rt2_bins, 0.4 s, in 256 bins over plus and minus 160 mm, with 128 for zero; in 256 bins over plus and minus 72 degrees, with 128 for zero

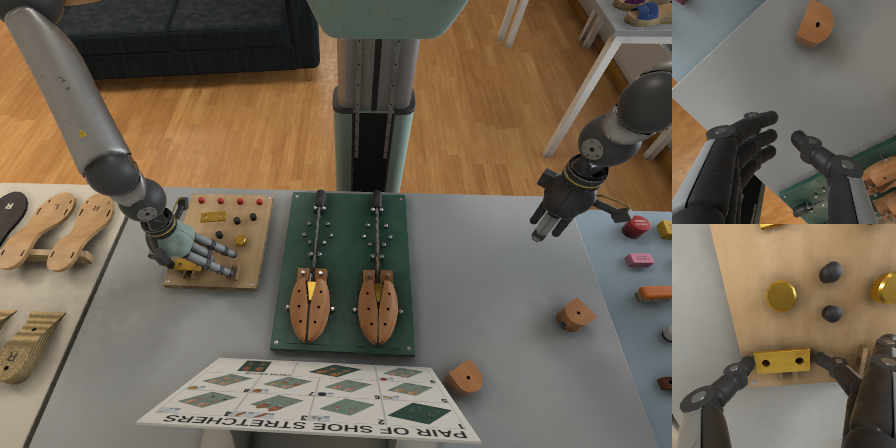R 415 -413 17, 0 0 -100, 0 100 0, 67, tips 0 -43 145, 23 100 131, 0 42 146, -23 100 132. L 373 325 137, 0 1 -100, 77 -63 0, 15, tips 0 17 145, 23 -16 147, 0 -15 147, -23 -15 147. Base. Camera 814 -42 775, -57 -5 -82, -5 100 -2

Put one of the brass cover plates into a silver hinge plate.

0 128 128 128 128 128 128 166 128 132 128 128 128 128 128 124 128 128 128 128 128 128 128 128 128 128 225 128 128 128 128 128 128 128 128 128 128 128 128 128 128 128
